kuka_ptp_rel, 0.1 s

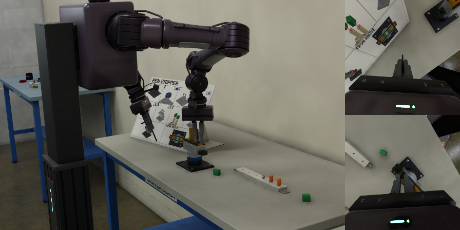R joints 83 26 -108 108 -71 -13 119, 372 -64 117, 0 0 -100, -79 61 0, 9. L joints 79 84 -120 133 -36 -25 -100, 320 235 110, 25 -23 -94, -65 -76 1, 5. Torso joints 830. Base. Camera -551 -1636 621, 45 86 -22, 88 -47 -5

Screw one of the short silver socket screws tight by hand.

R: GRIP(24.0)
L: PTP_REL {A1 -0.01, A2 0.05, A3 -0.01, A4 -0.01, A5 0.03, A6 0.03, A7 -0.06}
L: GRIP(0.3)
